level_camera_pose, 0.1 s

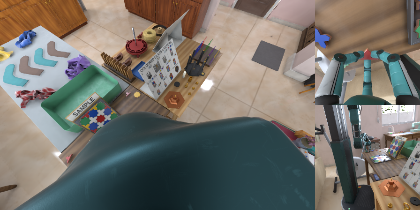R -306 771 -130, 0 100 -1, 100 0 1, 15, tips 0 -18 152, 15 9 151, -10 6 152. Base. Camera 820, 0 91 41, 100 0 0
R424693218500600499600500501015t500500500i500500500m500500500 B500500500

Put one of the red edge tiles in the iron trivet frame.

R426692226500600500596500474000t500506497i492497496m510494494
